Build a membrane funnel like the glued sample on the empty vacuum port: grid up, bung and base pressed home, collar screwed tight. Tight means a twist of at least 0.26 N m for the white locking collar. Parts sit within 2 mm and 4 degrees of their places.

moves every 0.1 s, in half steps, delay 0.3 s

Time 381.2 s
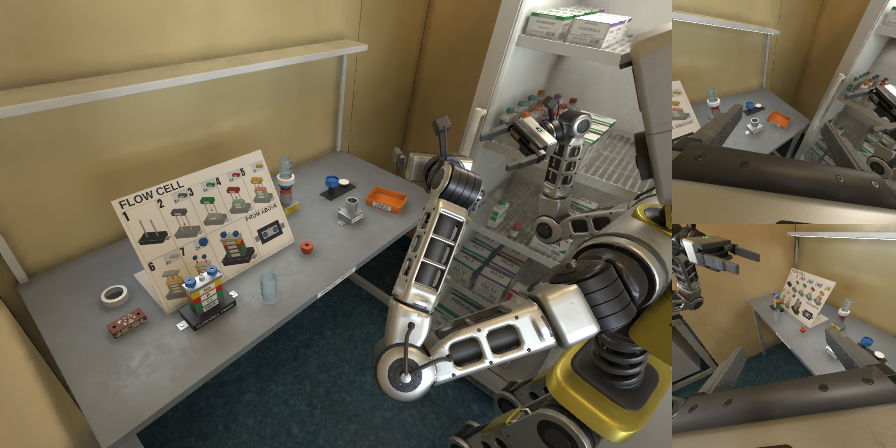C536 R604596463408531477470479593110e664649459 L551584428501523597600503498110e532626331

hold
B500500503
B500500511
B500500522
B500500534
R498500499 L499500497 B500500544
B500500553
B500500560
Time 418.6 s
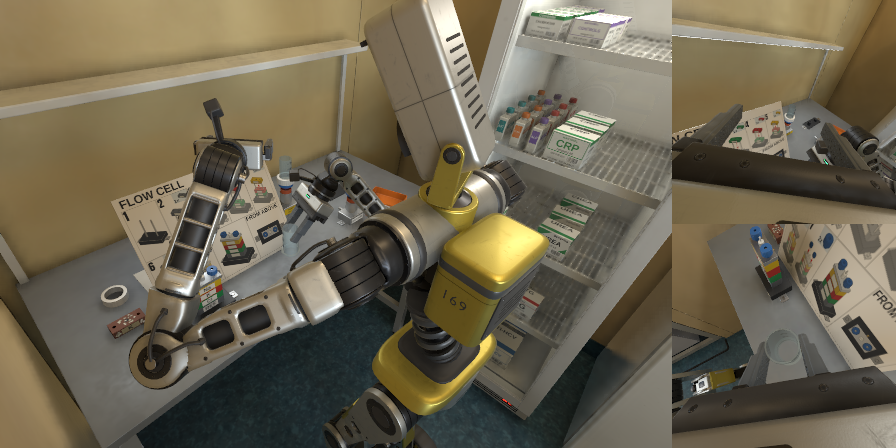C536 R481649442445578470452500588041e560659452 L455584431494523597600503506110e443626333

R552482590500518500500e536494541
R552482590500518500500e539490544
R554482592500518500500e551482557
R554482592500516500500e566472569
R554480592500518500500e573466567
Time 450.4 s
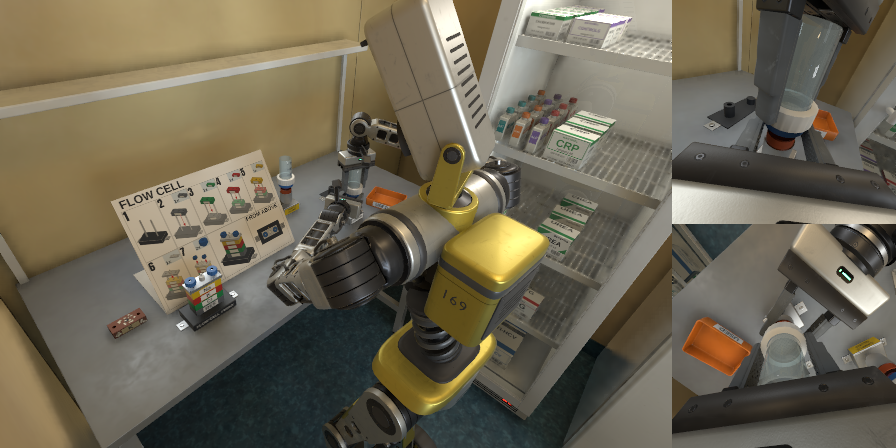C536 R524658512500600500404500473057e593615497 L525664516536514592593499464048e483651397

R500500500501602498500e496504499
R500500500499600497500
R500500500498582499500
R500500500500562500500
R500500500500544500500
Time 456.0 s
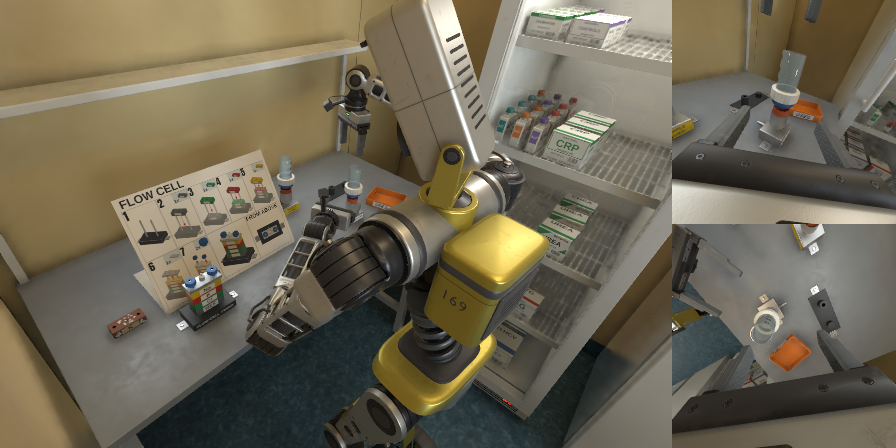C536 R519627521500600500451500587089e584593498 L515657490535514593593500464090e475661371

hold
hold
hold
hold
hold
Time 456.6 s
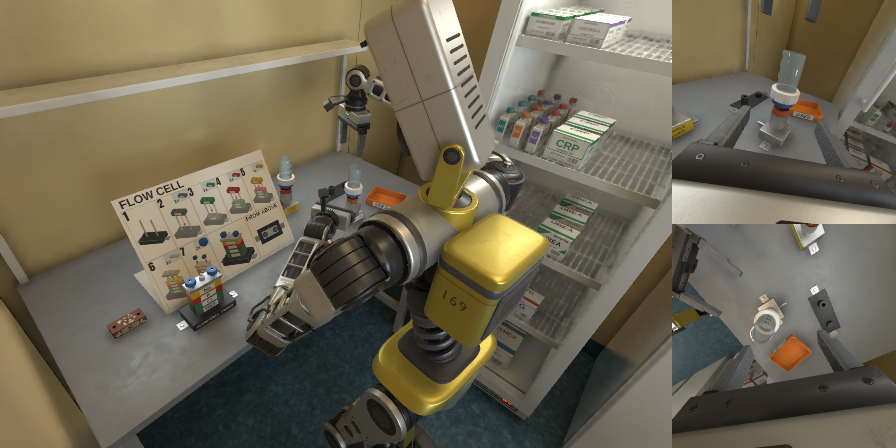C536 R519627521500600500451500587089e584593498 L515657490535514593593500464090e475661371

done
